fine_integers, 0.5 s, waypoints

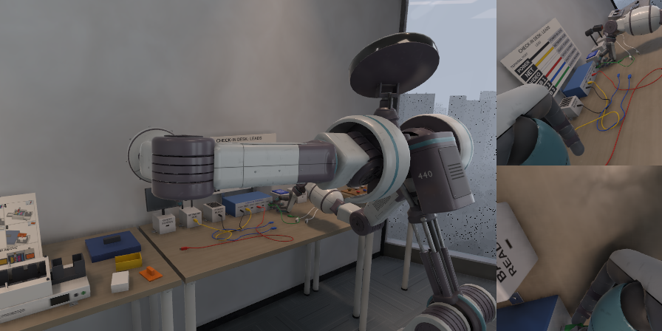R 951 -233 843, 79 59 -18, -19 -5 -98, 0, tips 21 46 152, 24 69 155, 9 56 79. L 595 481 1088, 16 -10 -98, -60 78 -18, 10, tips 22 -37 154, 23 -79 155, 9 -55 93. Base. Camera -472 917 1425, 81 -55 -18, -56 -83 0
95120,-23251,84293,-15740,8624,-6180,0,2137,4634,15237,2445,6879,15484,898,5627,7868,59474,48109,108849,-9797,28516,-2279,961,2195,-3675,15375,2322,-7888,15501,871,-5464,9313,0,0,0

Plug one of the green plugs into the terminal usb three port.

95907,-23057,84166,-15050,8560,-6021,0,3039,7354,14123,3046,3928,14083,898,5622,7874,59562,48144,108783,-9800,28523,-2279,951,2185,-3689,15372,2228,-7946,15487,887,-5457,9287,10,2,3
